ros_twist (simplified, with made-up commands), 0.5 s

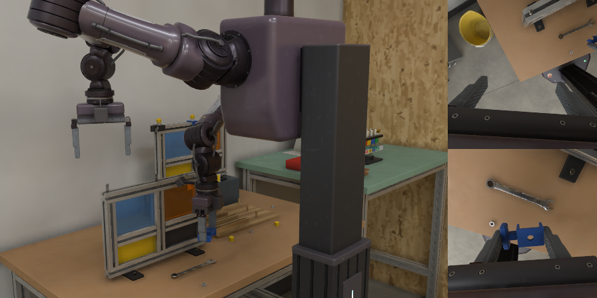R 293 17 843, -1 0 -100, 42 -91 0, 63. L 363 305 1116, 0 0 -100, -50 -87 0, 110. Base. Camera -680 927 1344, 69 -70 -19, -71 -70 -1

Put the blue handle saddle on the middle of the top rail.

right_twist: {linear: {x: 0.088, y: 0.024, z: 0.141}, angular: {x: 0.01, y: 0.01, z: 1.54}}
right_gripper: {position: 0.053}
left_twist: {linear: {x: 0.000, y: 0.000, z: 0.000}, angular: {x: 0.00, y: 0.00, z: 0.00}}
left_gripper: {position: 0.110}
cmd_vel: {linear: {x: 0.000, y: 0.000}, angular: {z: 0.000}}
